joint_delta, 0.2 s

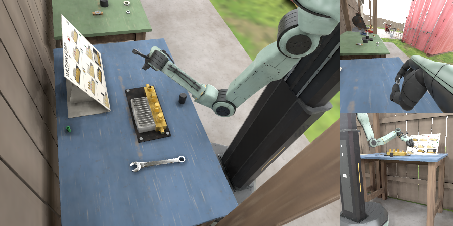R joints 35 11 107 -45 -93 89, 429 -433 954, 26 -35 -90, -63 -77 11, 2, tips 22 40 128, 25 67 131, 8 54 75, -14 52 67. Torso joints 694. Base. Camera 685 479 1817, -26 -54 -80, -95 29 11

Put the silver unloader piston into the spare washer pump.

R444477540488443530498t501506498i501495498m500500501r500500500 B500500500
